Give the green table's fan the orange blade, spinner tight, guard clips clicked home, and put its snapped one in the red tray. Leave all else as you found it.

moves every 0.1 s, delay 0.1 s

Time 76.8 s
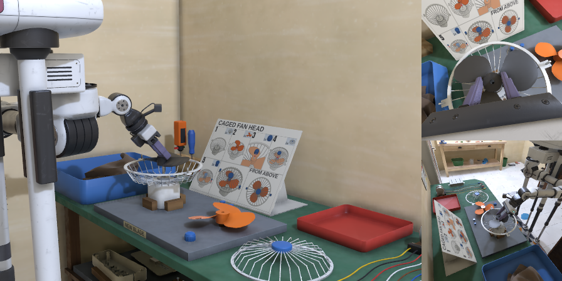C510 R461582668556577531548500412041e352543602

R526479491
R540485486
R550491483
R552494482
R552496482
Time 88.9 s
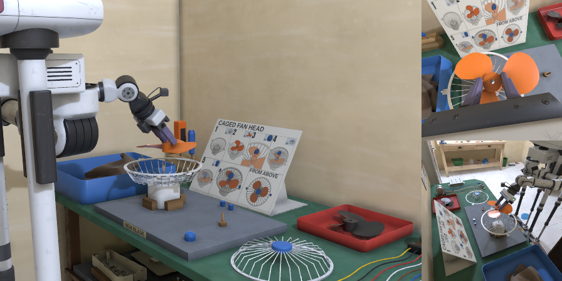C510 R465572662549577541565499424041e353533602

R489519519
R495512508
Re499498499
R500500500
hold
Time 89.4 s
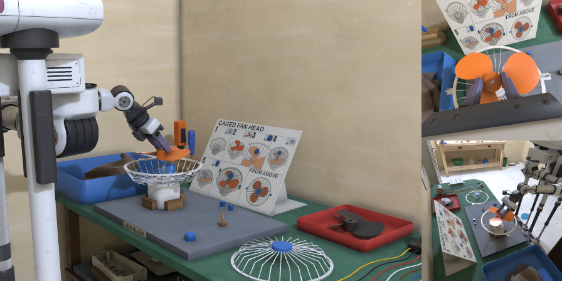C510 R461578669549576542565500424041e352538601

hold
R500505500
R500511499
R500515499
R500515500
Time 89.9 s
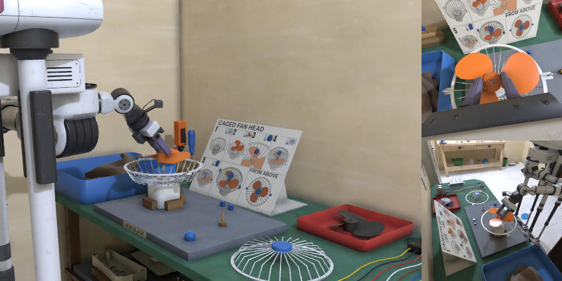C510 R461581668549577542565500424041e352539601

R501515500
R501514500
R500513500
R500513500
R500512500
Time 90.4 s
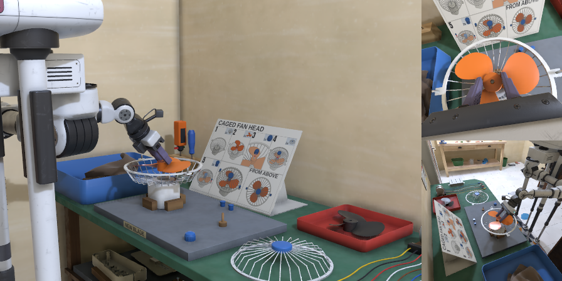C510 R461589669549577542565500424041e352543602

R500510500
R500506500
hold
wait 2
R500500500500501500512
hold
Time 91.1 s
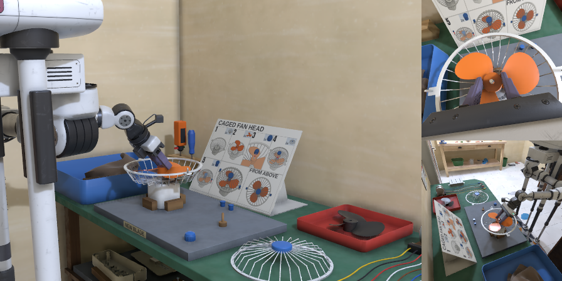C510 R461592668549577542565500424041e352545602

hold
hold
hold
hold
R500495500
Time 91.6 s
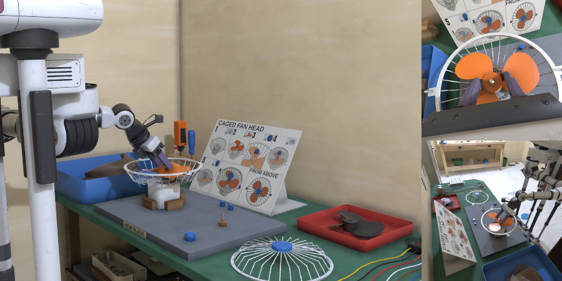C510 R461592668549577541564500424053e352545602

R500486500
R500477499500499501487
R500470498
R502468489498497502500
R506468476496494504500
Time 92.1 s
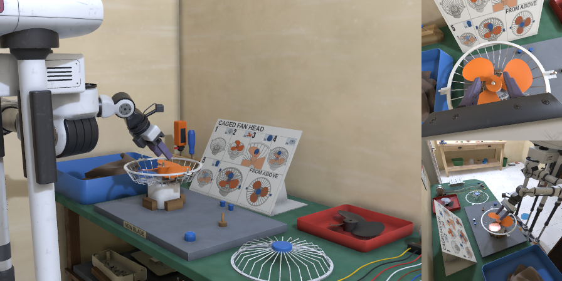C510 R461582668548577542565500424042e352540602

R511477463494490506500
R514492454492488508500
R514506450490486509500
R514513449489486508500
R514518449489486507500
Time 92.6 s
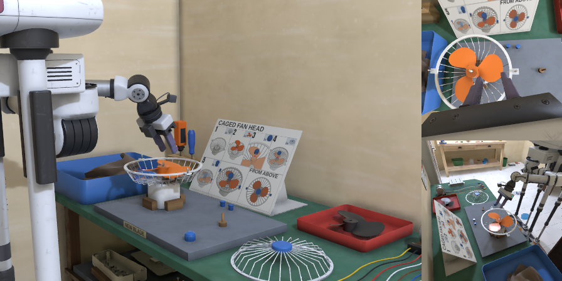C510 R467576647529587539579500439040e359524606

R514521450488486507500
R515523450488486507500
R514524450488486506500
R514525450488486505500
R514526451487486505500
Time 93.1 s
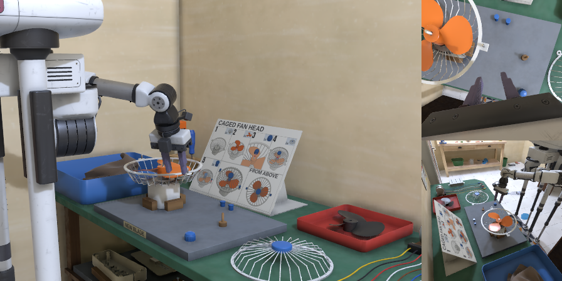C510 R474587621511596526592500461040e377518617

R515527452486486504500
R514528452486486503500
R514530454487487502500
R513532457489489502500
R511531466492492501500
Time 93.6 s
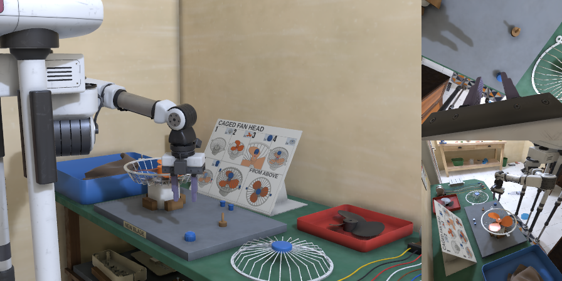C510 R482602597501600505599500485040e398524627

R507527479496495500500
R503518490498498500500
R501508496
hold
hold
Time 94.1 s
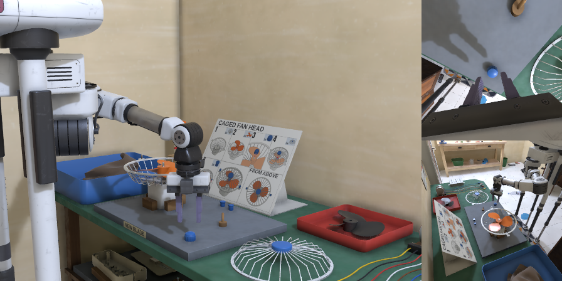C510 R484612589500600500600500491040e407532630

hold
R501508500
R501516499
R501520499
R501518500
R501515500
R500512499
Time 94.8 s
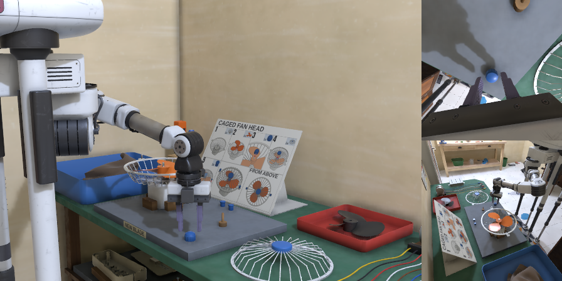C510 R484619588500600500600500491040e409536631

R500507499
hold
hold
R500500500500500499460
hold
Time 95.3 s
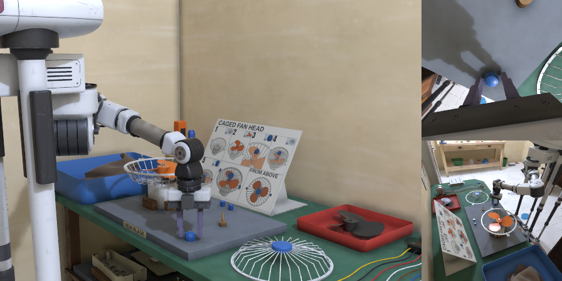C510 R484622588500600500600500491040e409538631

hold
hold
hold
hold
hold
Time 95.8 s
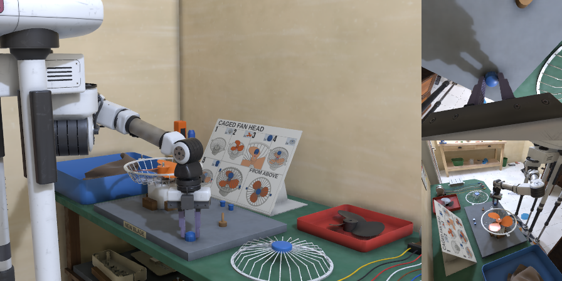C510 R484622588501600500600499491028e409538631

hold
R499490501
R499478502500499500500
R497464507501495501500
R496457514500491501500
R493458521500486500500
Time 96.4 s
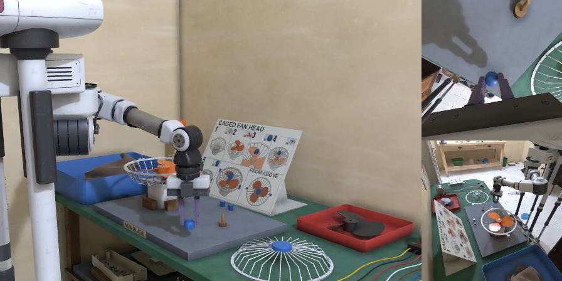C510 R484611590500600501600500495027e407533630

R492463526500482500500
R491468531500481501500
R490472534500481501500
R489476536500481500500
R489478537500480500500
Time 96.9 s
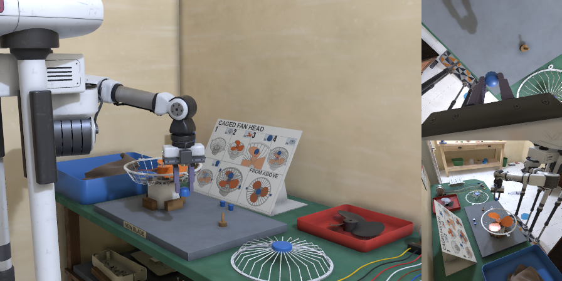C510 R479594605500600500596500527027e394522625

R489480538500481500500
R488482539500481501500
R488484539500481500500
R488485539500481500500
R488486540500481500500
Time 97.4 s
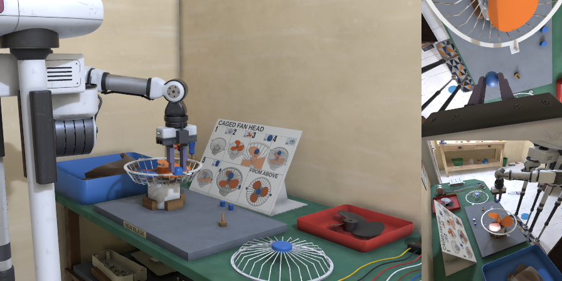C510 R473584624500600500582500558027e384517620

R488486541500481501500
R487487541500481501500
R487489541500481500500e497499498
R488490541500481500500
R488491542500481500500
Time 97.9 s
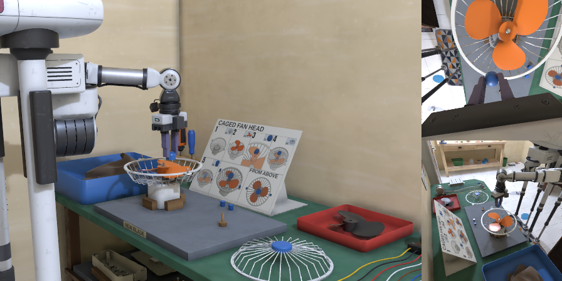C510 R467577645500600500557500582027e381514618

R487495544500482500500
R487500544500485500500
R490508534500491500500
R494513521501496500500
R498511509
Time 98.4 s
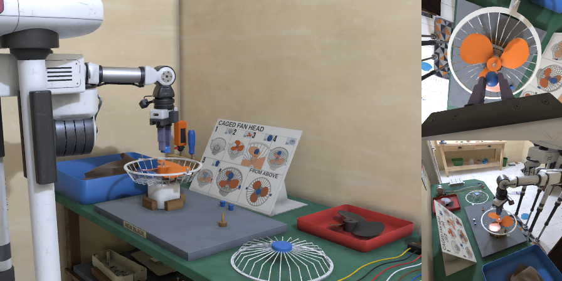C510 R461577665500600499535501594027e383516619

hold
R500500500500500500500
hold
R500501500
R498505501
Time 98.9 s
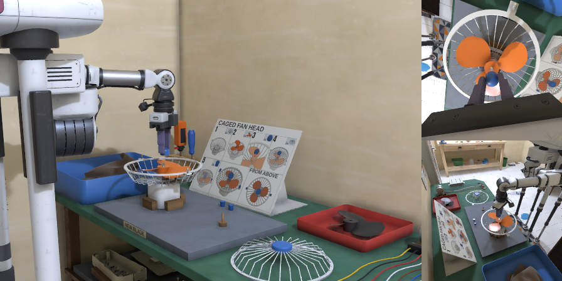C510 R460579667500600500535500594027e383517620

R497511501
R497514501
R499515501
R500513500
R501510500500503500500
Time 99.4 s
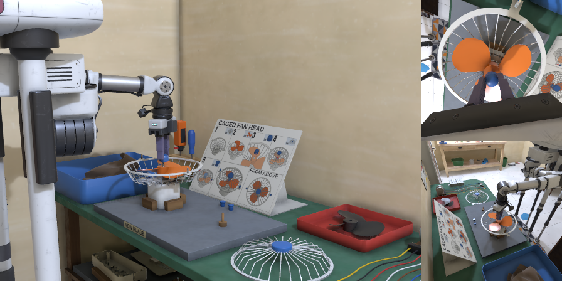C510 R459585667500600500535500594027e383519620

R500507500500522500500
R500507500500544500500
R500507500500556500500e498515503
R500506500500559500500e498516503
R499506501500559500500
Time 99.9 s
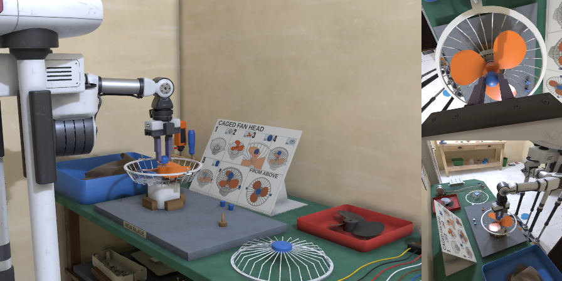C510 R460585667500600500582500557027e382523621

R499506501501559500500
R500506501501559500500
R500506501501560501500
R500506501500560501500
R500506501500559500500
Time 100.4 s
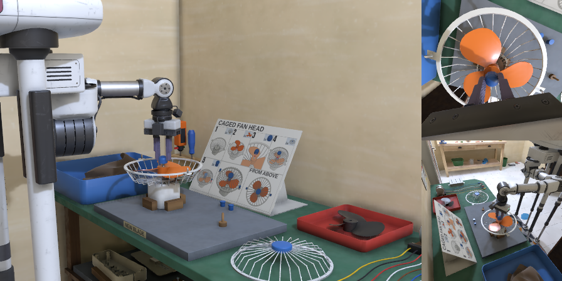C510 R459586667500600501590501457027e381527622

R500504500500559500500
R499502499501559500500
R499502500501559501500e499510501
R499502500501559501500
R499502500501559501500
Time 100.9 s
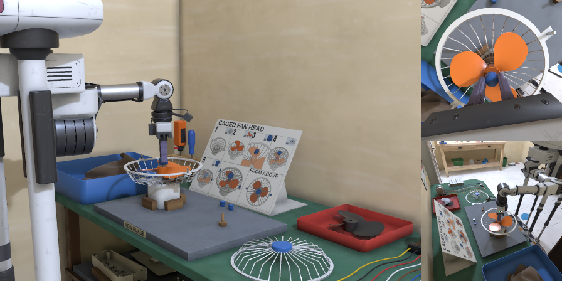C510 R460587667501600500509500400027e381532622

R499501501501559501500
R499501501501559500500
R499501501501559500500
R499501502502559500500
R499501502502559500500
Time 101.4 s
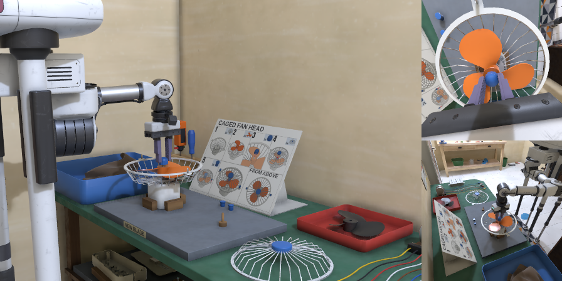C510 R460587667500600499418500442027e381534623

R500501502502559500500
R500501502501558500500e499508500
R500501502501559500500
R500501502501555499513
R501501501501536499500
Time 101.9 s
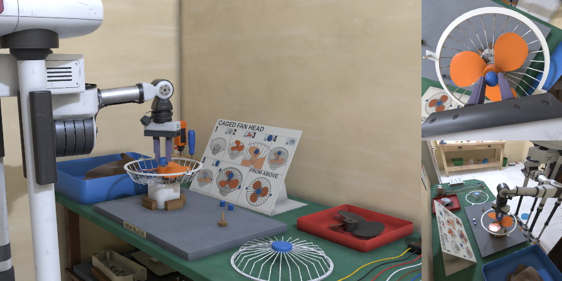C510 R459587667500600499409500541027e381537623

R501501501
R501501501501503500500
hold
hold
hold
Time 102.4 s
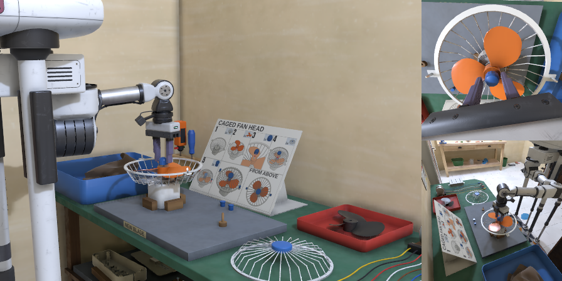C510 R460587667500600500420500560040e381537623

hold
hold
R500500500500477500500
R500500500499454500500
R500500500499442499500
R500500500499442499500
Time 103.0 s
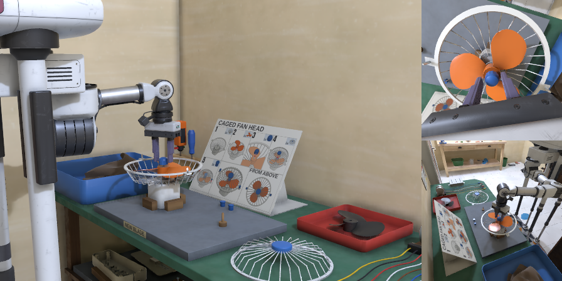C510 R460587667500600500405500533040e381537623

R500500500499442500500
R500500500499441500500
R500500500500441500500
R500500500500442500500
R500500500499442500500
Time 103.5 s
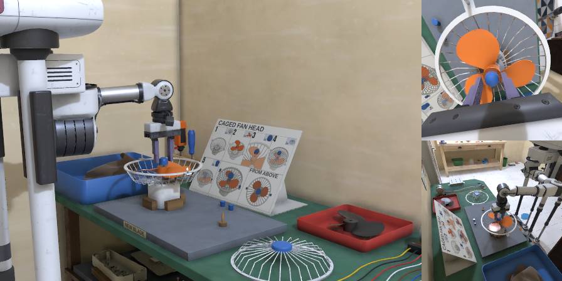C510 R460587667500600500424500434040e381534623

R500500500499442499500e500499500
R500500500499441500500
R500500500500441500500
R500500500500442500500
R500500499500442500500
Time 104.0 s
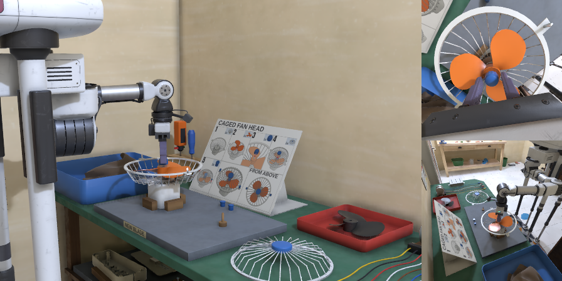C510 R460587668500600500519500402040e381532623

R500500500499442499500
R500500500499442499500
R500500500499441500500
R500500500499441500500
R500500500500442500500
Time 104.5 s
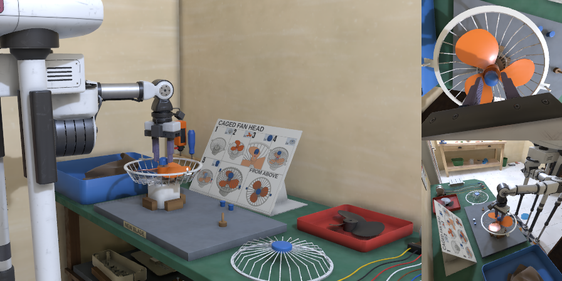C510 R459587667500600500594500466040e381528622

R500500500500442500500
R500500499499442500500
R500500500499441500500
R500500500499441500500e501494499
R500500500499442500500
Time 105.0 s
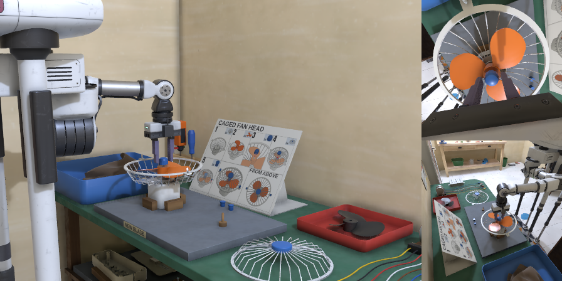C510 R459587667500600500577500564040e382524621

R500500500499442500500
R500500500500446500500
R500500499500465500500
R500500499500486500500
R500500500
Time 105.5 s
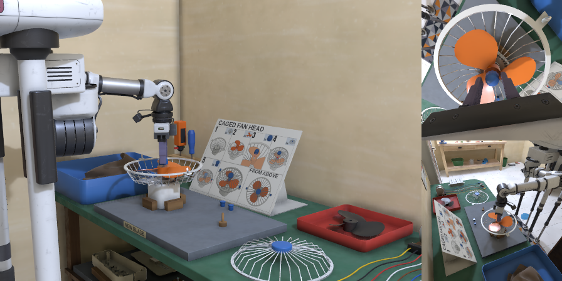C510 R459587667500600500496500600040e383520621

R500500500500500500460
hold
R500500500
hold
hold
hold
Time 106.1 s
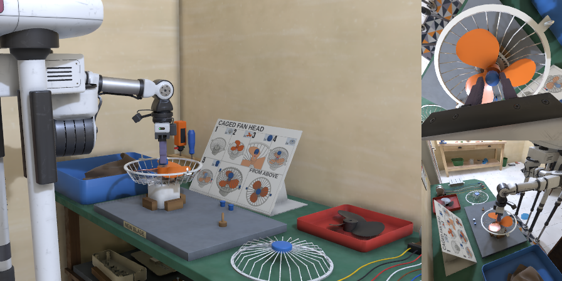C510 R459587668500600500493500600029e383520621

R500500499500504500500
R500500499500523500500
R500500499500543500500
R500500499501555500500
R500500499501557500500
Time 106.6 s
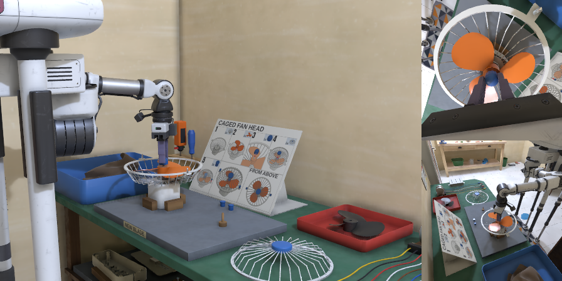C510 R459587668500600499523501597028e383521621

R500500500501557500500
R500500500501557500500e498512502
R500500500501557500500
R500500500501557499500
R500500500501557499500
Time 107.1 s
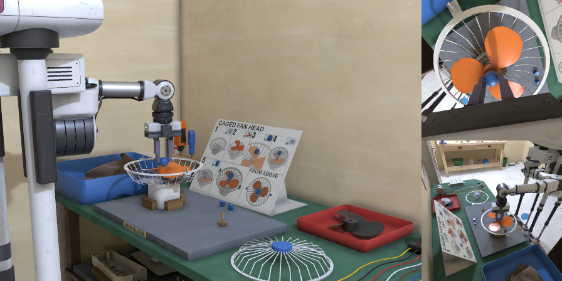C510 R459587667499600500595501532027e382526622

R500500500501557500500
R500500500501557500500
R500500500500557500500
R500500500501557500500
R500500500501557500500e499510501
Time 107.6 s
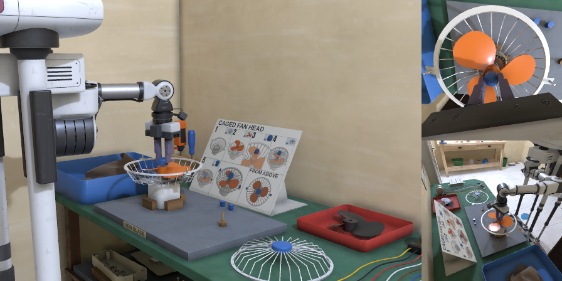C510 R459587667500600500577500436027e381529622

R500500500501557500500
R500500500501557500500
R500500500501557500500
R500500500501557500500
R500500500501557500500
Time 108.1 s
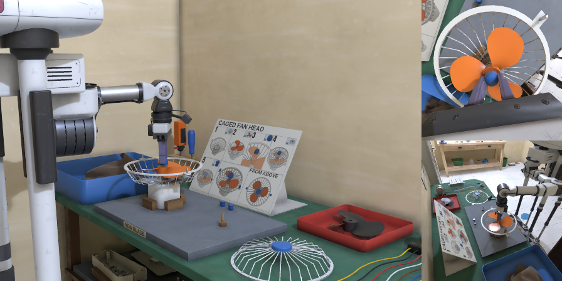C510 R459588667500600500486500401027e381533623

R500500500502557500500
R500500500502557500500
R500500500501557500500
R500500500501557500500
R500499500501557500500e499507500
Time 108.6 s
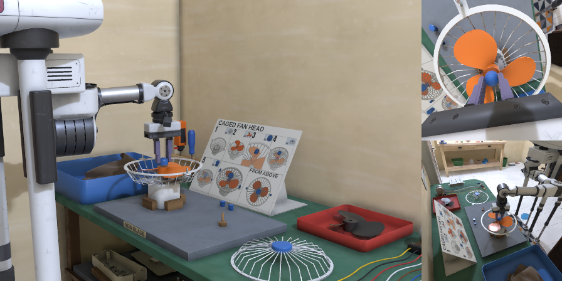C510 R460588667500600500409500460027e381535623

R500499500500557500500
R500500500500557500500
R500499500501557500500
R499499500501553500513
R499499500500535500500
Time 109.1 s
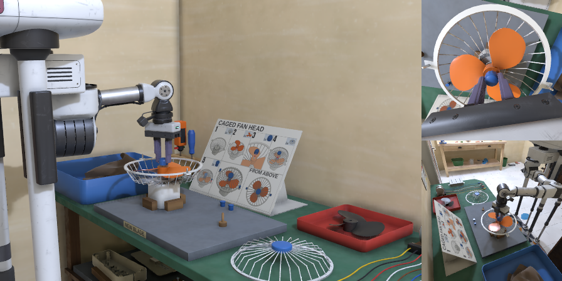C510 R460588667500600500417500556027e381538623

R499499500500514500500
hold
hold
hold
hold
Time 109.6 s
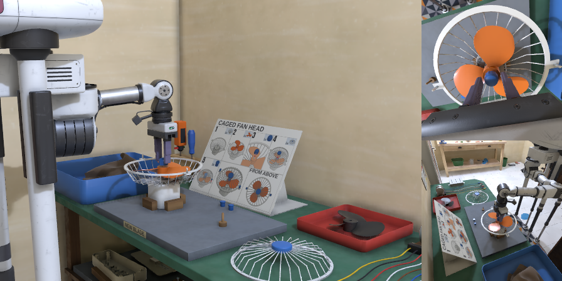C510 R459587667500600499439501579040e381538623

hold
R500500500500477500500
R500500500500454500500
R500500500499443500500
R501500500499442500500
R501501500499442500500e500500500
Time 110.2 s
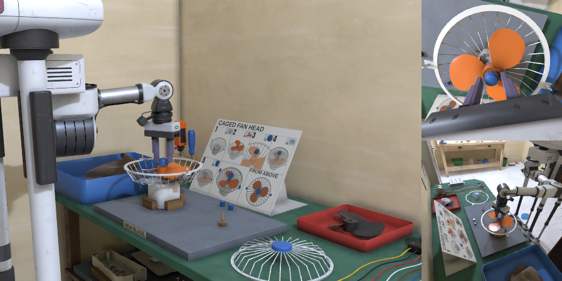C510 R459587667500600500408500538040e381537623

R500501500500442499500
R500500500500442499500
R500500500499442500500
R500500500499442500500
R500500500499442500500
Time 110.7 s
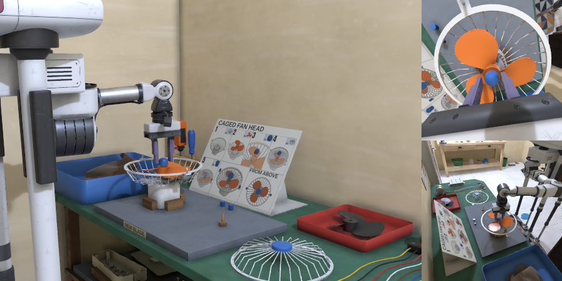C510 R460588667500600500420500440040e381535623

R500500500499442499500
R500500500500442499500
R500500500500442500500
R500500499499442500500
R500500500499442500500
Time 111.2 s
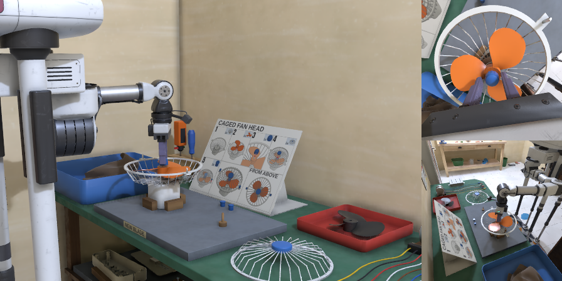C510 R459588667500600501511501401040e381532622

R500500500499442500500
R500500500500442500500
R500500500500442500500
R500500500499442500500
R500500500499442499500e501497500
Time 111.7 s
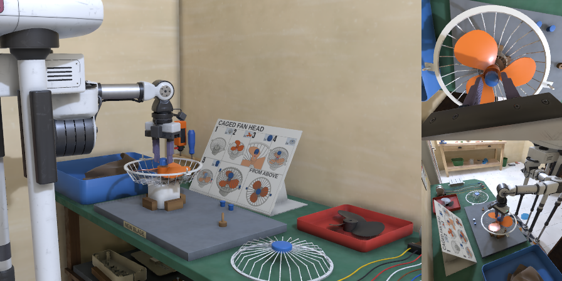C510 R459588667499600500591501459040e381529622

R500500500500442500500
R500500499500442500500
R500500499499442500500
R500500500499442500500
R500500500499442500500
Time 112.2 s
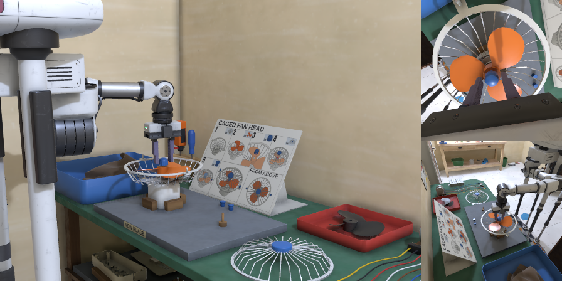C510 R459588667500600500582500557040e382526622

R500500500500442500500
R500500500500442500500
R500500500499446500500
R501500500499465500500
hold
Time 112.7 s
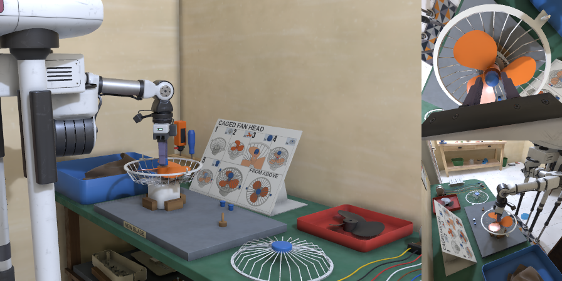C510 R459588667500600500494500600040e383520621

R500500500500498500500
R500500500500500500460
hold
hold
hold
hold
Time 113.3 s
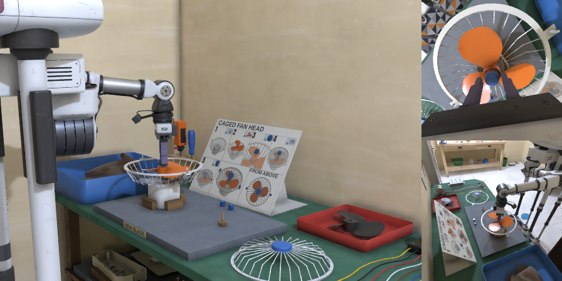C510 R460588667500600499482501598040e383519621

hold
R500500499500504500500
R500500499500523500500e497508501
R500500499501543500500
R499500500501555500500
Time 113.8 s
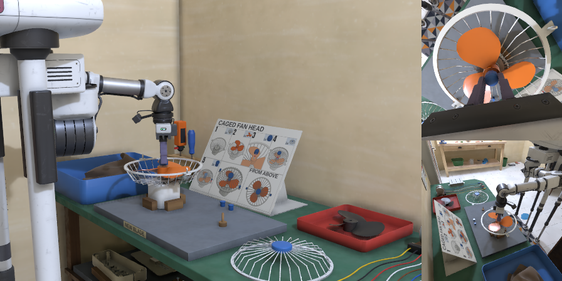C510 R460588667500600499494501600028e383520621

R499500500501557500500
R499500500501557500500
R500500500501557500500
R500500501501557500500
R500500501501557499500e498510501
